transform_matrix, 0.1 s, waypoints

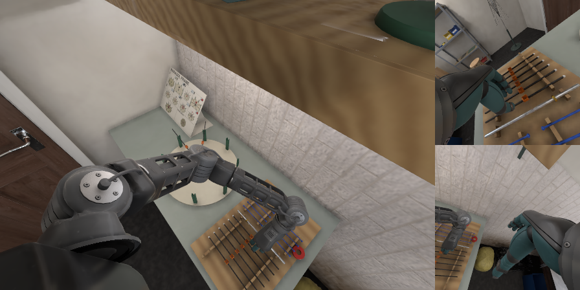R 361 -49 1301, 0 0 -100, 100 0 0, 96, tips 15 -12 123, 21 106 124, 4 106 125, -13 107 122. L 398 136 860, 0 1 -100, 96 27 0, 21, tips 15 -29 124, 23 -65 125, 6 -65 125, -10 -40 66. Base. Camera 190 70 1640, 25 58 -78, 92 -40 0
right matrix: 0.000 1.000 -0.001 0.361 1.000 0.000 0.000 -0.049 0.000 -0.001 -1.000 1.301; gripper: 0.096; thumb: 0.015 -0.012 0.123; index: 0.021 0.106 0.124; middle: 0.004 0.106 0.125; ring: -0.013 0.107 0.122
left matrix: -0.272 0.962 -0.004 0.398 0.962 0.272 0.011 0.136 0.012 0.000 -1.000 0.860; gripper: 0.021; thumb: 0.015 -0.029 0.124; index: 0.023 -0.065 0.125; middle: 0.006 -0.065 0.125; ring: -0.010 -0.040 0.066
base: 0.000 0.000 0.000

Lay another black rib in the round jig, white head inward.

right matrix: 0.000 1.000 -0.001 0.361 1.000 0.000 0.000 -0.049 0.000 -0.001 -1.000 1.300
left matrix: -0.279 0.960 0.002 0.397 0.960 0.279 0.009 0.136 0.008 0.004 -1.000 0.837; gripper: 0.022; thumb: 0.015 -0.028 0.124; index: 0.023 -0.066 0.126; ring: -0.010 -0.040 0.065
base: -0.001 0.000 -0.001
